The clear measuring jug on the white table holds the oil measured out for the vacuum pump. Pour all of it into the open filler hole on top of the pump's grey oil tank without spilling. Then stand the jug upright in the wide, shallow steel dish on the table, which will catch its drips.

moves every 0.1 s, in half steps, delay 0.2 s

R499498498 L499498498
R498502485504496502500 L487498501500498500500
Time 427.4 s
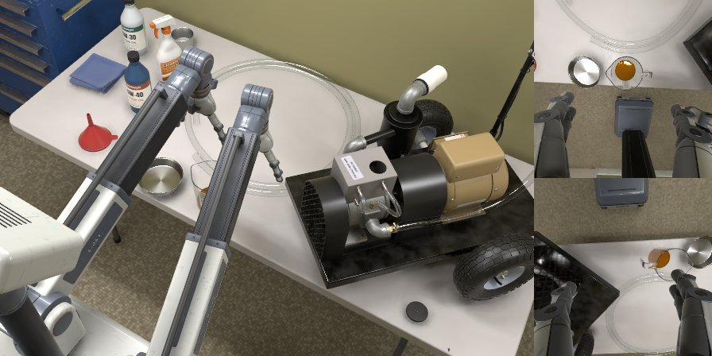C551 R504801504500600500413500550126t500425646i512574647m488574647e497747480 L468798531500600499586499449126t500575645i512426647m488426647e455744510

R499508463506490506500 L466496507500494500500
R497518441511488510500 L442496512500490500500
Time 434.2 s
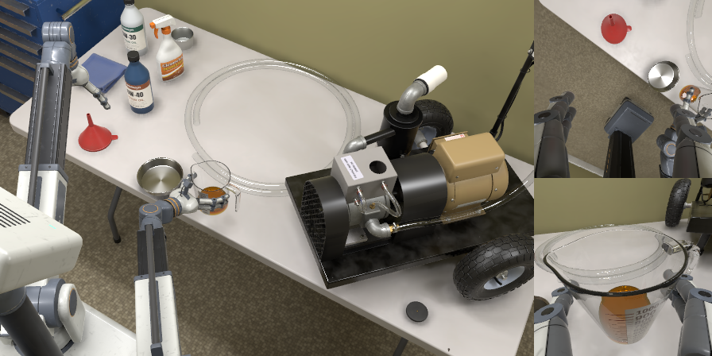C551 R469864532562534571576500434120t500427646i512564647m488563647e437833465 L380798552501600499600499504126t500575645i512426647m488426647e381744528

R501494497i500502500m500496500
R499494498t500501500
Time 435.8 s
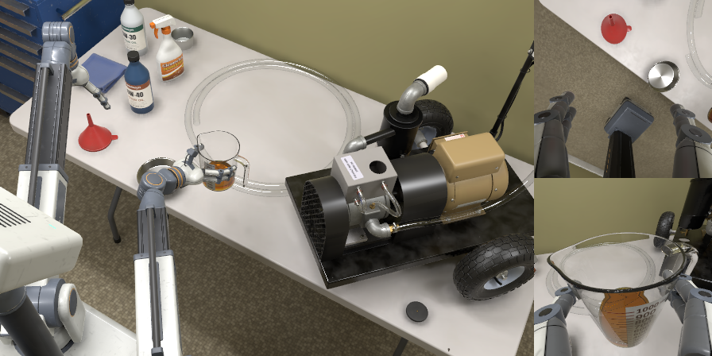C551 R477819526564534569573500432112t500432646i512562647m488561647e443796458 L380798552501600499600499504126t500575645i512426647m488426647e381744528

R545402470500506500500
R548404468502506499500
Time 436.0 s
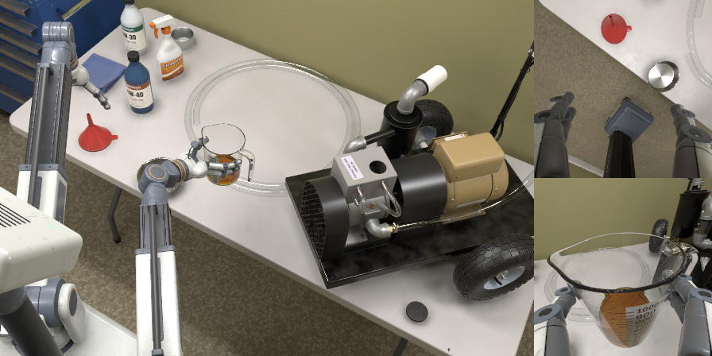C551 R482809523565535568572500431112t500432646i512562647m488561647e446787456 L380798552501600499600499504126t500575645i512426647m488426647e381744528

R551408464502506499500
R556412461501508497500
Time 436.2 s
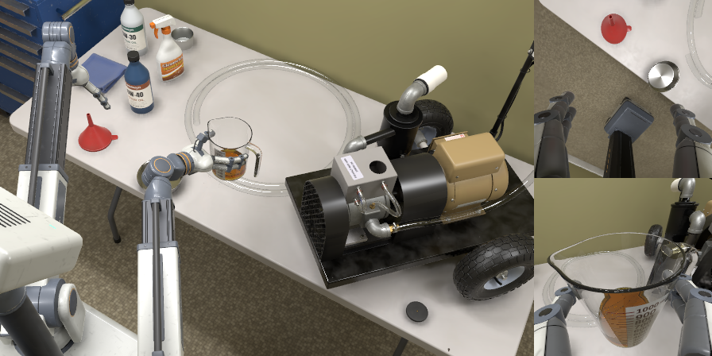C551 R487799520566535566571500429112t500432646i512562647m488561647e449780454 L380798552501600499600499504126t500575645i512426647m488426647e381744528

R560416461499508498500
R565418457500508500500
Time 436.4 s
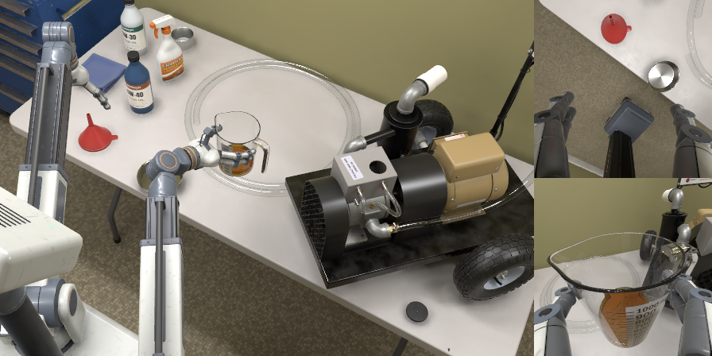C551 R492790517568534565569500428112t500432646i512562647m488561647e453773452 L380798552501600499600499504126t500575645i512426647m488426647e381744528

R567422456502508499500
R570428454500510496500
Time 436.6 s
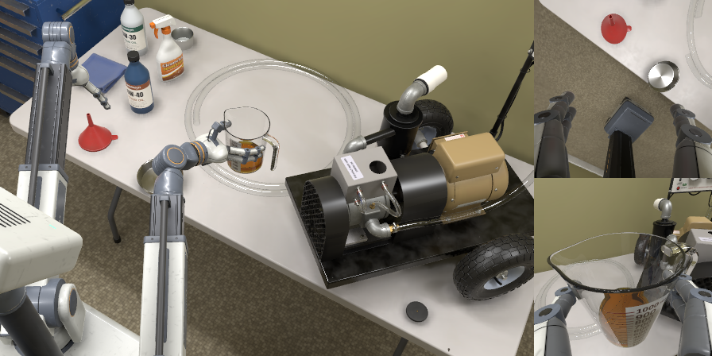C551 R499782513570535563567500426112t500432646i512562647m488561647e457766449 L380798552501600499600499504126t500575645i512426647m488426647e381744528

R575434454496510493500
R578438452493508488500
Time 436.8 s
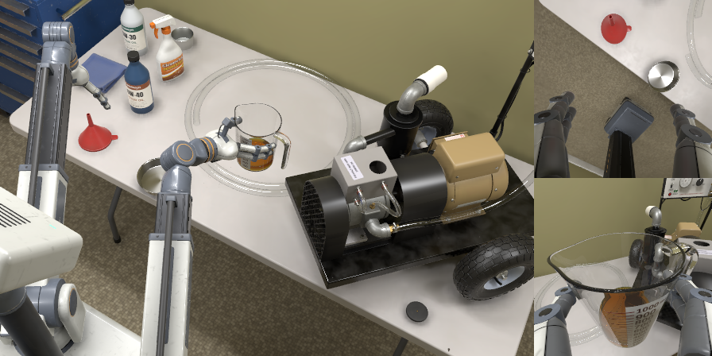C551 R506775508572534561565499424112t500432646i512562647m488561647e462761446 L380798552501600499600499504126t500575645i512426647m488426647e381744528

R580444451488508484500
R584450450486510481500
